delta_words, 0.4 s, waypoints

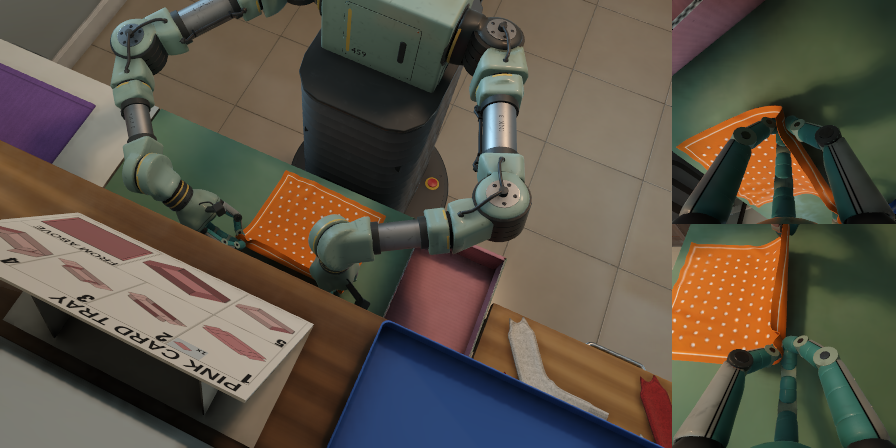R -175 1134 439, 64 71 -29, -68 36 -64, 0, tips 0 -6 146, 11 0 148, 4 5 143. L 29 1133 344, 0 100 -1, -42 0 -91, 0, tips 0 9 149, 5 -3 148, -5 -4 149. Base. Camera 1191, 3 92 39, 100 -3 0

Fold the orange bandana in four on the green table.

R left 10 down 2 near 22 tipaway 0 open 35t500525483i464485471m520481478 L left 10 down 2 near 22 tipaway 1 open 42t500470480i468519470m536522467 B500500500
